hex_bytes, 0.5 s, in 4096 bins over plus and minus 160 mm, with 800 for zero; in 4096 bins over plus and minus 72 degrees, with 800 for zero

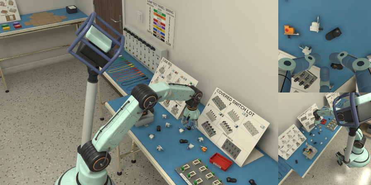R 302 1148 1362, 4 99 10, -54 -6 84, 20, tips 0 -17 147, 16 9 147, -16 9 146. Base. Camera 1284, 0 55 83, 100 1 0

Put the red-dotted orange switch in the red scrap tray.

6CD447BB67FC7C7240DD1800800800800800800800800800800800800
